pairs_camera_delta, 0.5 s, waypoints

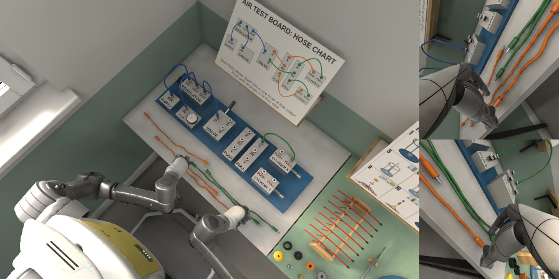R 135 342 1233, 39 55 74, 66 -73 19, 11, tips 16 31 122, 18 70 123, 7 47 80, -11 43 71. L -146 114 1328, -31 -4 95, -66 72 -19, 13, tips 16 -30 122, 18 -72 123, 7 -47 80, -11 -44 71. Base. Camera 2036, -7 -31 -95

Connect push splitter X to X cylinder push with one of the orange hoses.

R: position x=+2 y=+9 z=+27 rotation rx=+0.1 ry=+0.4 rz=-0.1 grip=+1 thumb thumb_x=+0 thumb_y=-1 thumb_z=+0 index index_x=+0 index_y=+0 index_z=+0 middle middle_x=+0 middle_y=+0 middle_z=+0 ring ring_x=+0 ring_y=+0 ring_z=-1 | L: position x=+2 y=+8 z=+27 rotation rx=+0.5 ry=-0.1 rz=+0.4 grip=+1 thumb thumb_x=+0 thumb_y=+1 thumb_z=+0 index index_x=+0 index_y=+0 index_z=+0 middle middle_x=+0 middle_y=-1 middle_z=+0 ring ring_x=+0 ring_y=+0 ring_z=+0 | base forward=+0 left=+0 turn_left=+0.0
